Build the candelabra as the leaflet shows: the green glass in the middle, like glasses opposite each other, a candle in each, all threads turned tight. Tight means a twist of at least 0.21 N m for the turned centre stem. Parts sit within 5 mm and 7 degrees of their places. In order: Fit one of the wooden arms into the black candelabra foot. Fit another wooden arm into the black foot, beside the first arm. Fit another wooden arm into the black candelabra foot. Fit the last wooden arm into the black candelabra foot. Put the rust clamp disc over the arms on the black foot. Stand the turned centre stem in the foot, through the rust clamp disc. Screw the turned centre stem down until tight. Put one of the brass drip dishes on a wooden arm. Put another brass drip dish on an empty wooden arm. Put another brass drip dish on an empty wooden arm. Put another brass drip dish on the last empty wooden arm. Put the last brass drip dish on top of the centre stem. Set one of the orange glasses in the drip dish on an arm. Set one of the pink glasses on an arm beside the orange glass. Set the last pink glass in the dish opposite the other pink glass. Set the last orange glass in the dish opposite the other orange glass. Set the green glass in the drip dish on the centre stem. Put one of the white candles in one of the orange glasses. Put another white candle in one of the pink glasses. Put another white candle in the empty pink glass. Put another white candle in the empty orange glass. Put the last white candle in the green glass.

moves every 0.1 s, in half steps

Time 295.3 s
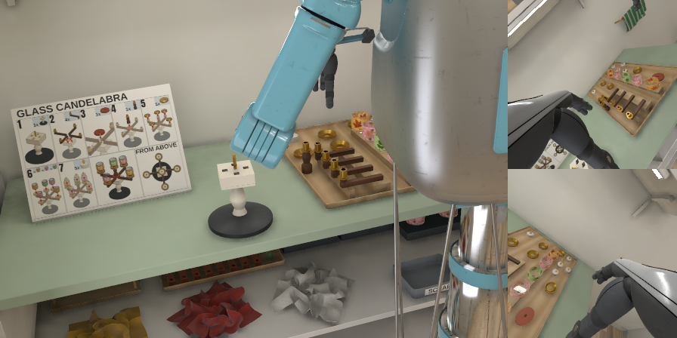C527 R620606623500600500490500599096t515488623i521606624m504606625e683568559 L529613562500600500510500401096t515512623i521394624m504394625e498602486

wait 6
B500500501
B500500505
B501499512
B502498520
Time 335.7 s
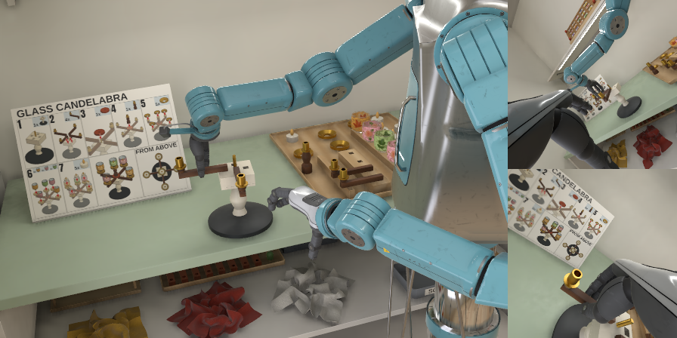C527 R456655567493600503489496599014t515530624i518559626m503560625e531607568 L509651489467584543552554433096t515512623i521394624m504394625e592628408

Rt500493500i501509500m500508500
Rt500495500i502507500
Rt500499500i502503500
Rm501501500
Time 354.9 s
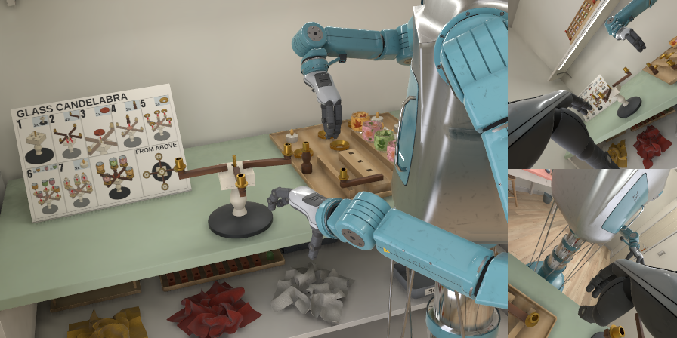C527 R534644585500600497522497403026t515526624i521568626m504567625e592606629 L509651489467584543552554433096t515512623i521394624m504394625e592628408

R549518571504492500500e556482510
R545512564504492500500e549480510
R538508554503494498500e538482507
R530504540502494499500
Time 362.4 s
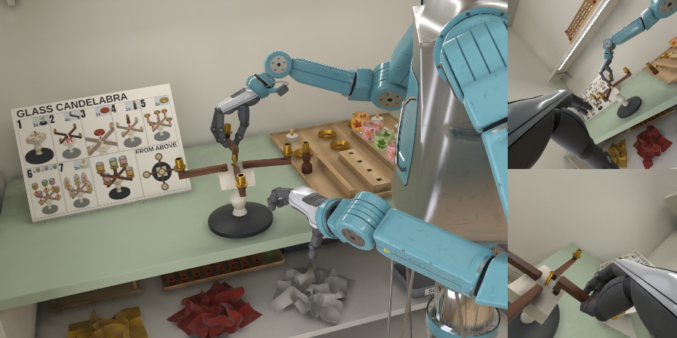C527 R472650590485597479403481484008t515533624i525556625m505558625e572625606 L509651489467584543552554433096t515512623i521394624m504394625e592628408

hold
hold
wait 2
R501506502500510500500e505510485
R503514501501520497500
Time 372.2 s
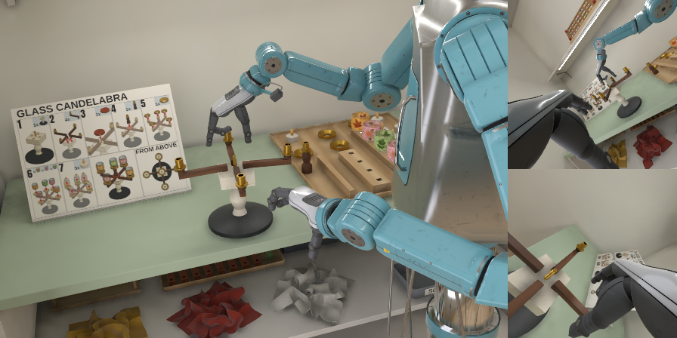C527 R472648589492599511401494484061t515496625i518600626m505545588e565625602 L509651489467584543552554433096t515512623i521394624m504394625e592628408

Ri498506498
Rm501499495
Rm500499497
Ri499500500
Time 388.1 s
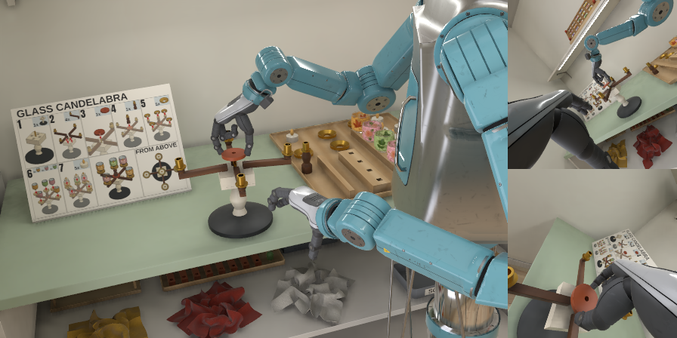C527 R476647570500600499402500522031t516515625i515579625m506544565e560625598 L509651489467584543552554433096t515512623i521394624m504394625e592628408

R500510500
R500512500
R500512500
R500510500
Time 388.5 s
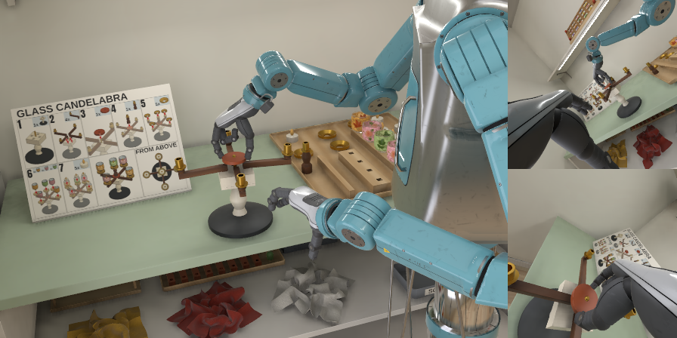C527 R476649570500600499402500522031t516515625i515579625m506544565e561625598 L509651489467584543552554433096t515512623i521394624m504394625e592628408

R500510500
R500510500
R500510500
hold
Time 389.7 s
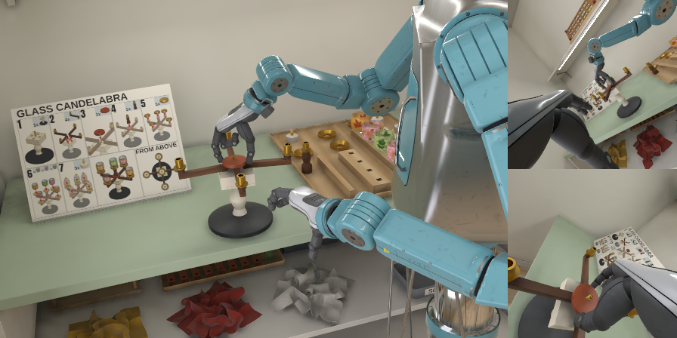C527 R476652570500600499402500522035t515513625i515582625m506544565e562626598 L509651489467584543552554433096t515512623i521394624m504394625e592628408

Rt500493500i500505500m500500504
Rt500494500m500500506
Rm500500506
Rm500500505
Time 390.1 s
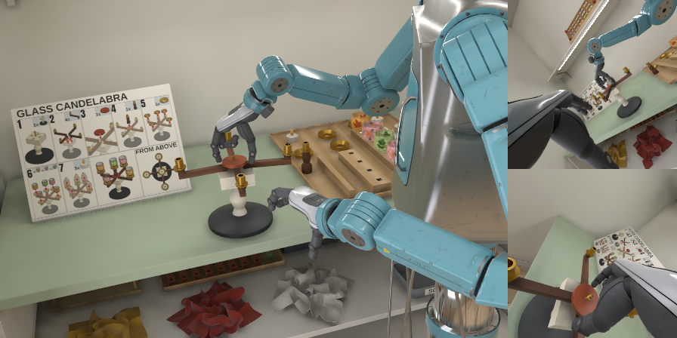C527 R476651570500600499402500522043t515507625i515587625m506544571e562626598 L509651489467584543552554433096t515512623i521394624m504394625e592628408

R500488500
R500472500m500500502
R500462500
R500460500
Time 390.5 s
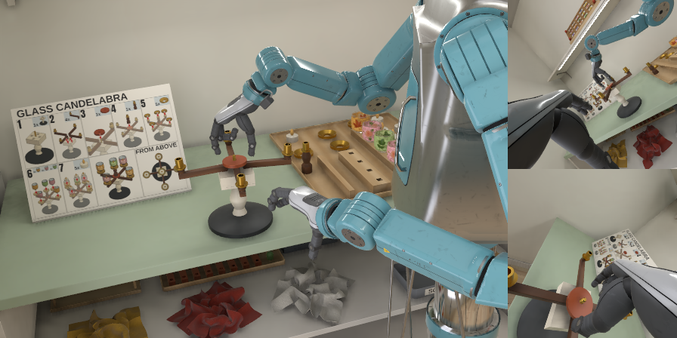C527 R476645570500600499402500522044t515506625i515587625m506544574e560625598 L509651489467584543552554433096t515512623i521394624m504394625e592628408

R500472500
R500488500
hold
R500500500
hold
Ri501502500m500500501
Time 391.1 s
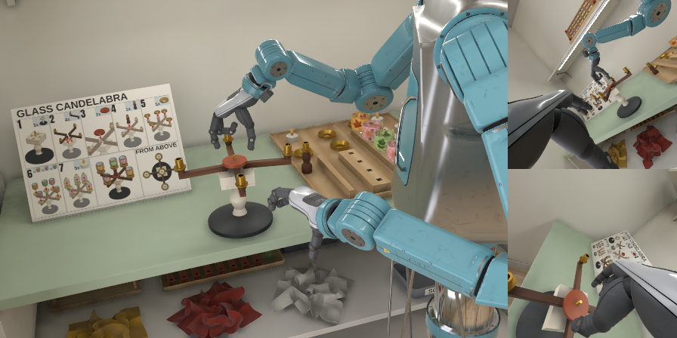C527 R476643570500600499402500522044t515506625i515587625m506544574e559624598 L509651489467584543552554433096t515512623i521394624m504394625e592628408

Rt500495500i503507501m499501514
Rt500489500i505510501m498517537
Rt500485499i506514499m499541546
Rt500487498i506511498m501554533
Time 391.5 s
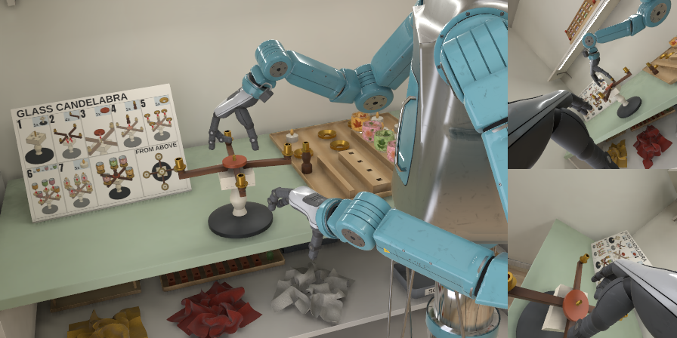C527 R476643570500600499402500522069t515495625i520598626m504560612e559624598 L509651489467584543552554433096t515512623i521394624m504394625e592628408

Ri504507498
Rm502524501
Rm501512500
Ri500501500m500507500
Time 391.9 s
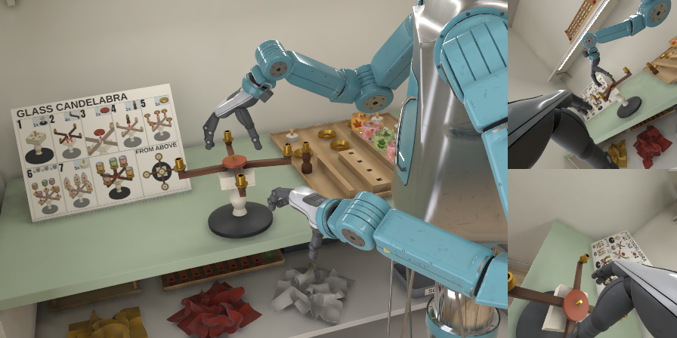C527 R476643570500600499402500522096t515488623i524605624m507605625e559624598 L509651489467584543552554433096t515512623i521394624m504394625e592628408

hold
hold
R501498502t500502501i500496501m500499500
R508488509t500511501i500491501m500494500
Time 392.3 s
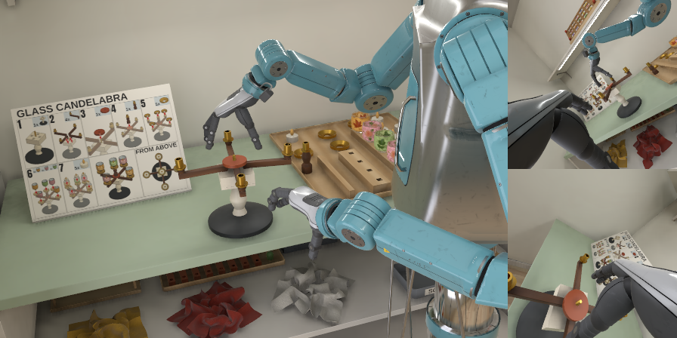C527 R477642571500600499402500522096t515489623i524603625m506605625e559624598 L509651489467584543552554433096t515512623i521394624m504394625e592628408

R517476523t500517501i500487501m500488500
R531474546i500488500m500488500
R547478567t500512500i500489500m500488500
R556486578t500513500i500489500m500488500
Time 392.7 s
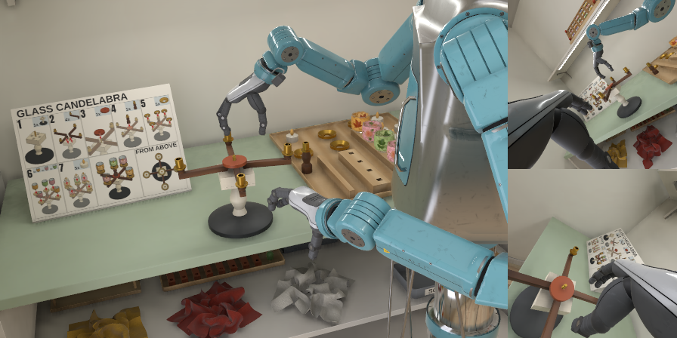C527 R483638580500600499402500522070t515506624i524589625m506592625e565622605 L509651489467584543552554433096t515512623i521394624m504394625e592628408

R557496580t500513500i500488500m500488500
R557506580t500512500i500488500m500488500
R557512580t500509500i500489500m500488500
R557520580t500502500i500495500m500493500
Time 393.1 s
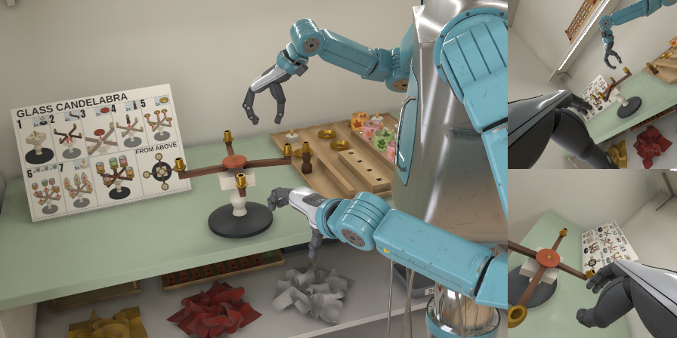C527 R497639599500600499402500522037t515521624i524573626m506575625e582619617 L509651489467584543552554433096t515512623i521394624m504394625e592628408

R557524580t500502500i500496500m500495500
R556530578502500499500t500499500m500499500
R554536575t500505499i500496499m500498499
R552544571t500499500i500499500m500499500
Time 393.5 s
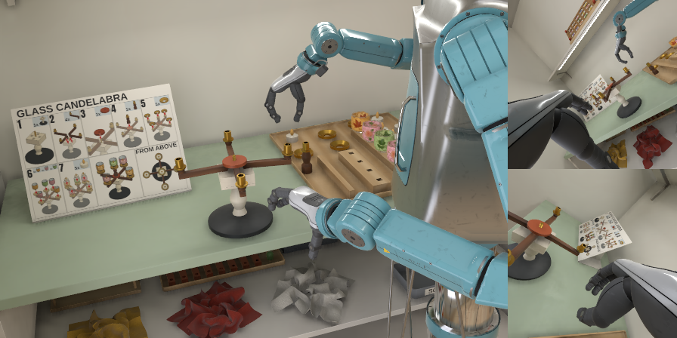C527 R509646616500600499402500522032t515523624i524569625m506572625e601613623 L509651489467584543551554433096t515512623i521394624m504394625e592628408

R549550571t500503500i500499500m500498500
R546556566t500500501i500501500
R540558555t500503500i500499500
R528552537t499500500i500501500
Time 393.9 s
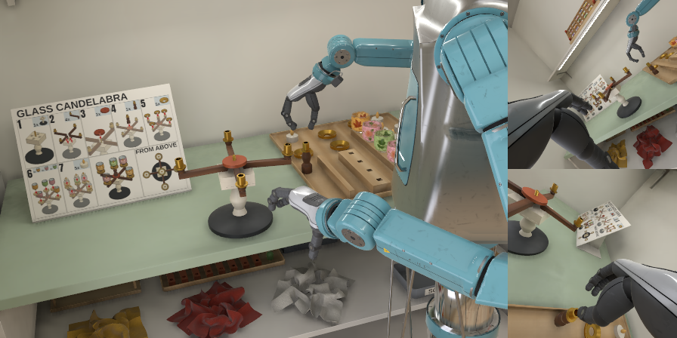C527 R519658629500600500402500522030t515524624i524569625m506570625e614611622 L509651489467584543552554433096t515512623i521394624m504394625e592628408

R514538519t500499500
R504520507t500499500
hold
R500500500
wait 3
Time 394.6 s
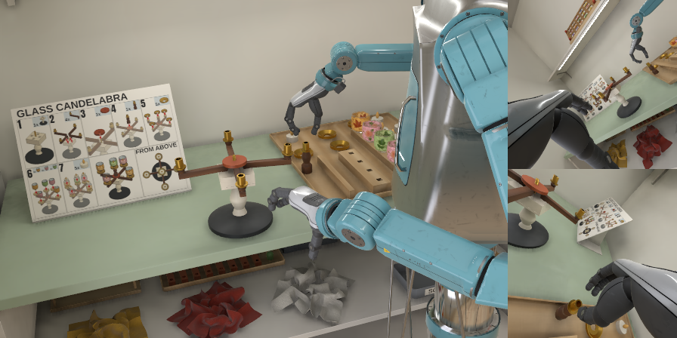C527 R520661631500600500402500522031t515523624i524570625m506570625e615612621 L509651489467584543552554433096t515512623i521394624m504394625e592628408

hold
R500512500
R500524500
R500536500
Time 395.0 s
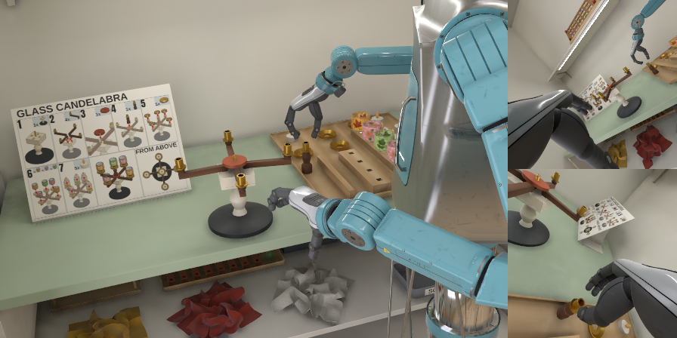C527 R520665631500600500402500522031t515523624i524570625m506570625e615613620 L509651489467584543552554433096t515512623i521394624m504394625e592628408

R500542500
R500534500
R500524500t500503500i500498500m500498500
R500514500t500505500i500495500m500496500
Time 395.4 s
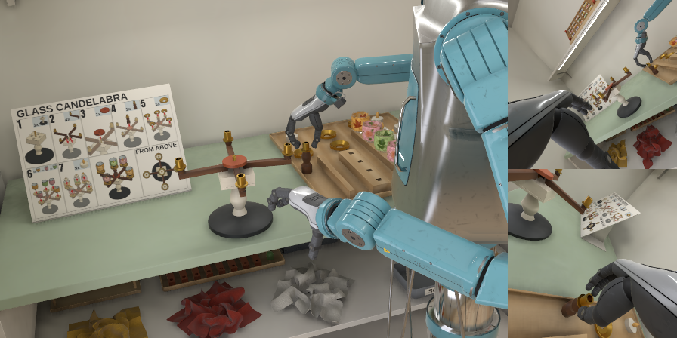C527 R520672631500600500402500522029t515525624i524569625m506569625e615615618 L509651489467584543552554433096t515512623i521394624m504394625e592628408

R500508500t500505500m500496500
Rt500505500i500495500m500496500
Rt500504500i500495500m500496500
Rt500504500i500495500m500496500
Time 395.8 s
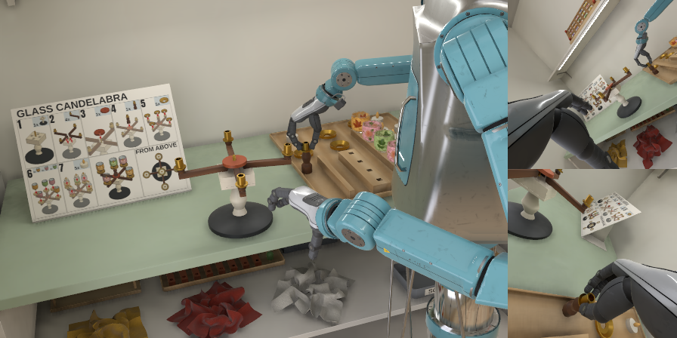C527 R520672631500600500402500522018t515530624i524563625m506564625e615615618 L509651489467584543552554433096t515512623i521394624m504394625e592628408

Rt500504500i500495500m500495500
Rt500504500i500495500m500495500
Rt500499500i500499500m500495500
Rt500502500i500498500m501500500
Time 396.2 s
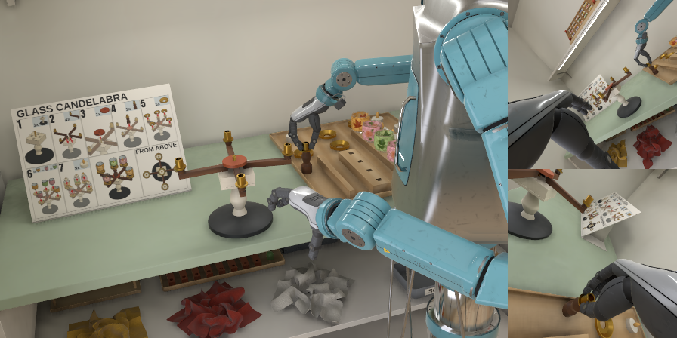C527 R520672631500600500402500522012t515532625i524559626m506559626e615615618 L509651489467584543552554433096t515512623i521394624m504394625e592628408

Rt501506498i499497499m500499499
Rt501511497i499496498m500498498
Rt501509497
Rt501509498i499495499m500496499
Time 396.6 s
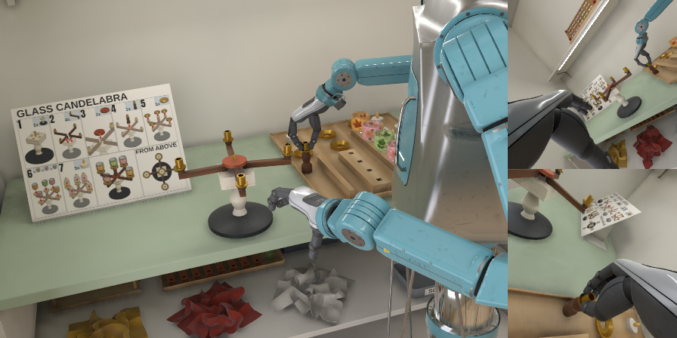C527 R520672631500600500402500522011t515534624i524559625m506560625e615615618 L509651489467584543552554433096t515512623i521394624m504394625e592628408

hold
hold
hold
hold
R500484500
